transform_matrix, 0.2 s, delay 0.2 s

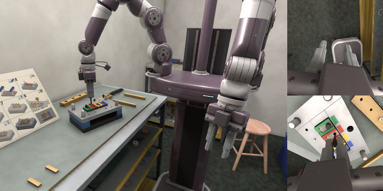R 276 -450 150, 0 0 -100, -67 -75 0, 10. L 424 134 149, 21 -6 -98, -32 -95 -1, 36. Base. Camera 880 113 462, -84 -39 -36, -43 90 3
right matrix: 0.746 -0.666 0.002 0.276 -0.666 -0.746 0.004 -0.450 -0.001 -0.005 -1.000 0.150; gripper: 0.010
left matrix: 0.925 -0.316 0.210 0.424 -0.310 -0.949 -0.063 0.134 0.219 -0.007 -0.976 0.149; gripper: 0.036
base: 0.000 0.000 0.000

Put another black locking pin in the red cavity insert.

right matrix: 0.750 -0.661 0.010 0.275 -0.661 -0.750 -0.001 -0.449 0.008 -0.005 -1.000 0.131; gripper: 0.007
left matrix: 0.925 -0.316 0.210 0.424 -0.310 -0.949 -0.064 0.134 0.219 -0.006 -0.976 0.148
